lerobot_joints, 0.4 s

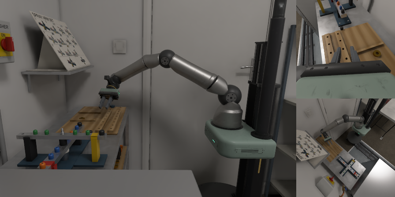R joints 13 56 -15 63 66 84 60, 713 -60 93, 21 78 -59, 97 -26 0, 28. Torso joints 346. Base. Camera 478 1070 403, -1 -97 -23, -100 1 1
{"j1.pos": 13.0, "j2.pos": 56.0, "j3.pos": -14.8, "j4.pos": 63.2, "j5.pos": 66.4, "j6.pos": 83.6, "j7.pos": 60.3, "grip.pos": 26, "t1.pos": 346.4, "forward.pos": 0.0, "left.pos": 0.0, "turn_left.pos": 0.0}

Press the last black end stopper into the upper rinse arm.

{"j1.pos": 12.9, "j2.pos": 56.0, "j3.pos": -14.8, "j4.pos": 63.3, "j5.pos": 66.4, "j6.pos": 83.5, "j7.pos": 60.2, "grip.pos": 26, "t1.pos": 346.4, "forward.pos": 0.1, "left.pos": 45.5, "turn_left.pos": 0.0}
